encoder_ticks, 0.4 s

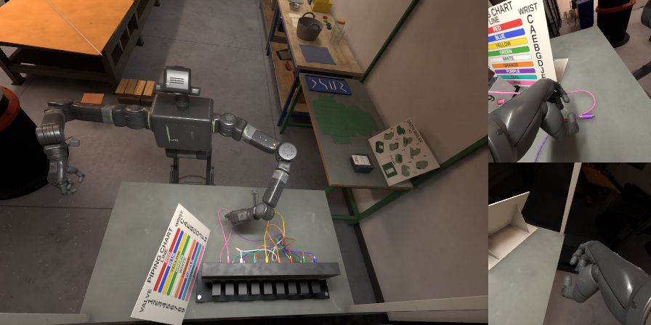R joints 113 95 -86 122 93 -72 45, 374 -371 1163, 7 35 -93, 98 -17 0, 15, tips 17 26 106, 17 68 108, 7 43 74, -10 40 66, -22 39 60. L joints 88 66 -107 91 132 -65 -58, 380 285 929, -34 -9 -93, -28 96 1, 12, tips 17 -27 106, 18 -66 108, 6 -43 74, -10 -41 66, -21 -39 60. Torso joints 338. Base. Camera 819 154 2057, -56 14 -81, 3 99 15
3330,3133,1072,3432,3108,1229,2565,15,17,26,106,17,68,108,7,43,74,-10,40,66,-22,39,60,3051,2797,836,3087,3555,1308,1389,12,17,-27,106,18,-66,108,6,-43,74,-10,-41,66,-21,-39,60,338,0,0,2048

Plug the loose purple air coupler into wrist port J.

3330,3133,1072,3431,3109,1230,2565,15,17,26,106,17,69,108,7,44,73,-10,41,66,-21,39,60,2999,2712,839,2997,3561,1220,1225,12,17,-27,106,18,-66,108,6,-43,75,-10,-41,66,-21,-38,59,339,0,0,2048
